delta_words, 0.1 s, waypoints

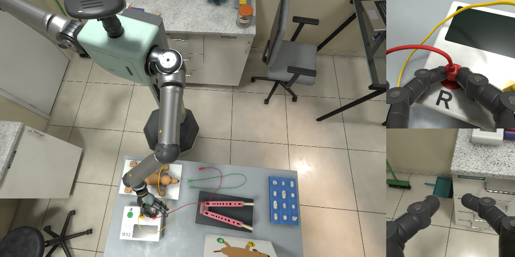R -741 1010 1084, -8 53 85, 99 -1 11, 23, tips 0 -21 145, 23 103 129, 0 19 147, -23 102 129. L -273 1170 -89, 24 64 -73, -97 11 -23, 6, tips 0 14 143, 23 -78 145, 0 -10 146, -23 -78 145. Base. Camera 1263, -4 94 33, 100 4 0

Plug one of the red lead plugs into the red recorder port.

R up 1 tipaway 0 open 1t500500500i500501500m500500500r500500500 L right 1 up 3 near 1 tipaway 0 close 6t500479490i500501500m500533480r500500500 B500500499
